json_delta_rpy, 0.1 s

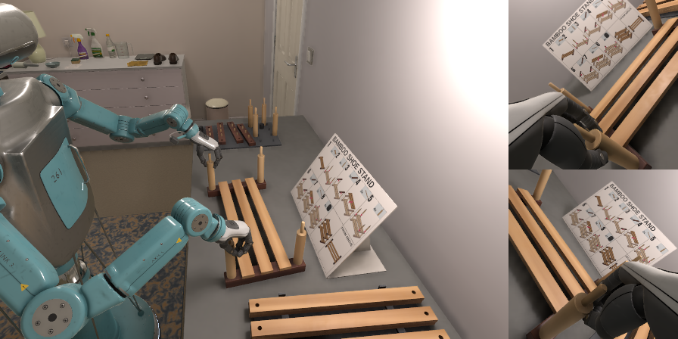R 568 -221 141, 2 1 -100, 94 34 2, 0, tips 15 44 121, 20 53 124, 4 53 122. L 536 223 148, 1 -1 -100, -99 16 -1, 16, tips 12 -31 124, 22 -64 125, 3 -61 125. Base. Camera 505 -759 767, 17 82 -55, 98 -20 0

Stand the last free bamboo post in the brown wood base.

{"right": {"position": {"x": 1.3, "y": -1.3, "z": -0.9}, "grip": 0.04, "thumb": {"thumb_x": 0.2, "thumb_y": 3.6, "thumb_z": 0.1}, "middle": {"middle_x": 0.0, "middle_y": -4.2, "middle_z": 0.4}}, "left": {"grip": 0.01}}
